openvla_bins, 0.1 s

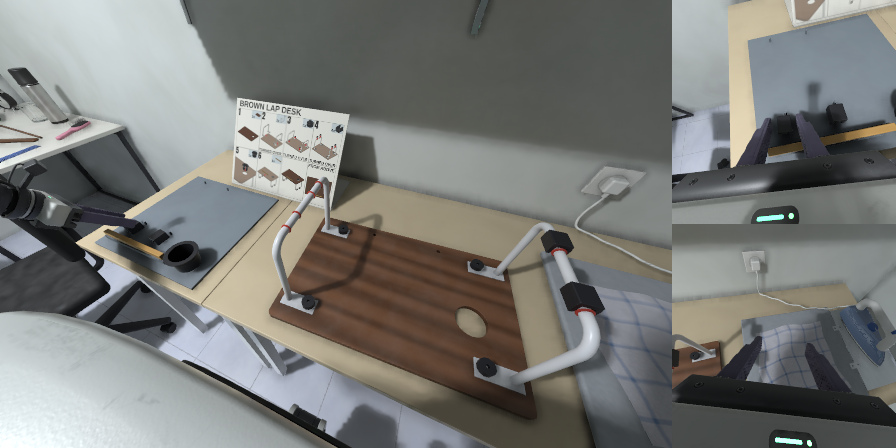R 583 77 239, 44 20 87, 73 48 -48, 80. L -613 -11 648, 28 18 94, 89 32 -32, 45. Base. Head 22 45. Camera 502, 0 -71 -70

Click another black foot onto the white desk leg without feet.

128 128 128 128 128 128 160 128 132 132 128 128 128 90 128 128 128 128 128
